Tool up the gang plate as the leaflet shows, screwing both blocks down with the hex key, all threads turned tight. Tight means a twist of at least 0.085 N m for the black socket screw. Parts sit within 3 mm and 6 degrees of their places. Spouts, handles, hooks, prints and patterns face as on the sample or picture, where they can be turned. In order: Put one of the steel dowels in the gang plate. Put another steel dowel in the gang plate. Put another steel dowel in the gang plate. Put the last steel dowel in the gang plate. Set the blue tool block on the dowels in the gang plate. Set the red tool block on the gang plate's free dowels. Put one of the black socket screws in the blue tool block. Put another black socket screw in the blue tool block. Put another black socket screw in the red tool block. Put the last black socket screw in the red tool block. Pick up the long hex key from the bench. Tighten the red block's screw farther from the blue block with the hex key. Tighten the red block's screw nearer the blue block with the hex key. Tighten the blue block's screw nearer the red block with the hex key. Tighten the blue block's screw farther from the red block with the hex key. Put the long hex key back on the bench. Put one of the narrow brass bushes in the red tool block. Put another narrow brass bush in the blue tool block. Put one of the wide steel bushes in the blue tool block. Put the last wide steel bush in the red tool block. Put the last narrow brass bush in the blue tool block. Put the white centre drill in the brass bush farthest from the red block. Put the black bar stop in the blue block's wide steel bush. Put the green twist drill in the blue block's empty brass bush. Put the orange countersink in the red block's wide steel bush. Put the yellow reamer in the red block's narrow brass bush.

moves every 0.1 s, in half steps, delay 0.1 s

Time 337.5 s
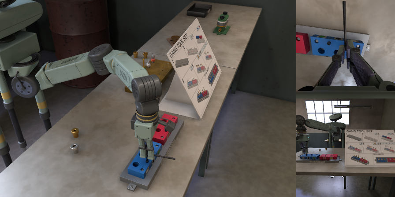C534 R496669422500600500460500408003e456625501

R498508495500618500500
R498508495499620502500
R496508494499618502500
R495508496499620502500
R495508496497620501500
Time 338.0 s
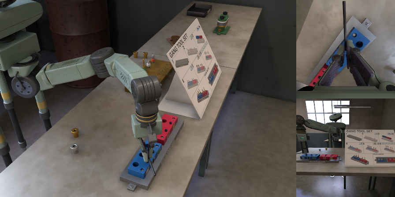C534 R496669421501600500401501490003e457628500

R494508498499618502500
R494508498499620502500
R494508498499618502500
R494508500499618502500
R496508500501620503500
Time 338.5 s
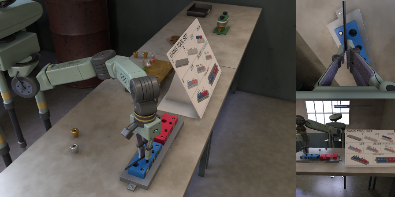C534 R495669421501600499443501582003e458630501

R496508500501614503500
R496508500501590503500
R496508500499564502500
R496508500501554503500
R496508500502550501500
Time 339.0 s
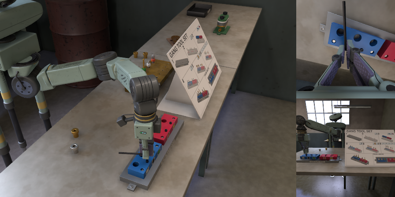C534 R495669421500600499523501597003e459632501

R496508499502532501500
hold
R496508499499506502500
hold
R498506499499502502500
